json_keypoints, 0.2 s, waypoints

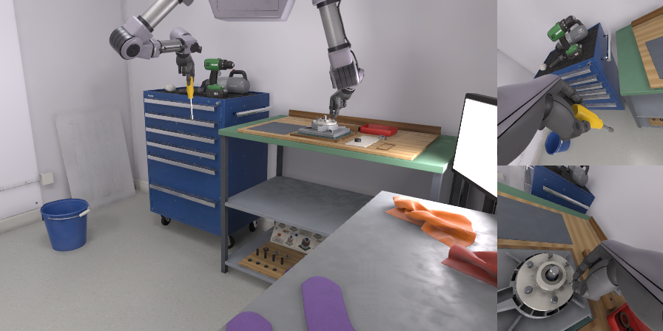R 444 -309 946, 0 7 -100, 90 43 3, 0, tips 14 38 124, 21 55 125, 5 45 65, -12 43 57, -28 39 52. L 321 361 1088, 0 0 -100, -98 -17 0, 20, tips 15 -28 124, 22 -63 125, 5 -62 125, -12 -43 56, -28 -40 50. Base. Camera -1446 -301 1243, 94 20 -29, 21 -98 1
{"right": {"points": [444.1, -317.8, 1065.7, 434.7, -313.4, 945.7, 452.7, -304.8, 946.3], "thumb": [14.5, 37.6, 123.9], "index": [21.1, 55.3, 125.4], "middle": [5.0, 44.6, 64.7], "ring": [-11.7, 42.6, 57.4], "little": [-27.5, 39.3, 51.9]}, "left": {"points": [321.0, 361.2, 1207.6, 301.0, 357.6, 1087.6, 340.7, 364.7, 1087.6], "thumb": [14.8, -27.6, 124.3], "index": [21.9, -63.3, 125.2], "middle": [5.0, -62.5, 125.0], "ring": [-11.8, -42.8, 55.7], "little": [-27.7, -40.1, 50.5]}, "base": [0.0, 0.0, 0.000]}

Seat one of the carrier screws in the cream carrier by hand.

{"right": {"points": [443.3, -315.6, 1065.5, 433.8, -311.3, 945.6, 451.9, -302.7, 946.1], "thumb": [15.9, 43.7, 122.1], "index": [21.2, 49.0, 123.3], "middle": [5.0, 44.7, 64.8], "ring": [-11.6, 42.7, 57.4], "little": [-27.1, 38.6, 52.6]}, "left": {"points": [320.0, 361.1, 1208.5, 307.8, 358.9, 1088.4, 332.9, 363.4, 1088.5], "thumb": [20.4, -65.6, 107.4], "index": [19.9, -41.1, 116.1], "middle": [5.0, -47.3, 117.3], "ring": [-11.7, -42.8, 55.6], "little": [-27.5, -40.2, 50.4]}, "base": [0.0, 0.1, 0.000]}
